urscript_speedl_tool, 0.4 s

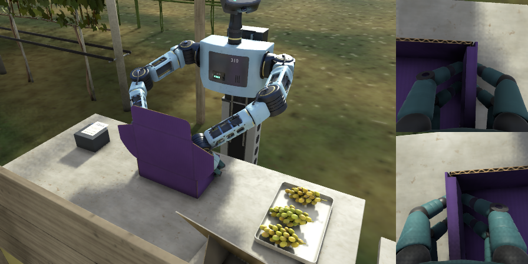R -181 824 1136, 23 88 42, 84 4 -54, 4, tips 19 -16 130, 19 5 128, -19 7 129, -19 -14 129. L 54 823 1003, 24 87 42, 88 -2 -47, 4, tips 19 17 129, 19 -4 128, -19 -5 128, -19 15 129. Base. Camera 856, -1 53 85, 100 1 0

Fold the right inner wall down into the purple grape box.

speedl(in_tool([0.013, -0.001, -0.029, -0.02, -0.03, -0.02]), a=5) # right
rq_move(234) # right
set_thumb([0.000, -0.034, 0.008]) # right
set_index([0.000, 0.037, 0.016]) # right
set_middle([0.000, 0.045, 0.017]) # right
set_ring([0.000, -0.044, 0.015]) # right
speedl(in_tool([0.011, 0.000, -0.029, 0.00, -0.04, 0.00]), a=5) # left
rq_move(233) # left
set_thumb([0.000, 0.028, 0.007]) # left
set_index([0.000, -0.038, 0.014]) # left
set_middle([0.000, -0.043, 0.017]) # left
set_ring([0.000, 0.046, 0.015]) # left
set_base([0.000, 0.000, 0.000])
